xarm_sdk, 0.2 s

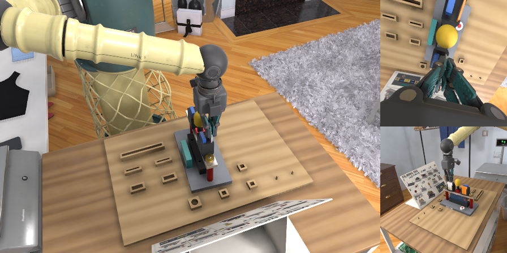R 747 -13 229, 0 0 -100, 31 95 0, 3. Base. Camera 1250 -379 894, -59 35 -73, 55 83 -4
arm.set_servo_cartesian([746.7, -13.2, 229.0, 179.9, 0.0, 161.8])
arm.set_gripper_position(24)
base.move(0.0, 0.0, 0.0)

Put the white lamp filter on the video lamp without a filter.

arm.set_servo_cartesian([745.7, -12.8, 223.7, 179.9, 0.0, 161.7])
arm.set_gripper_position(0)
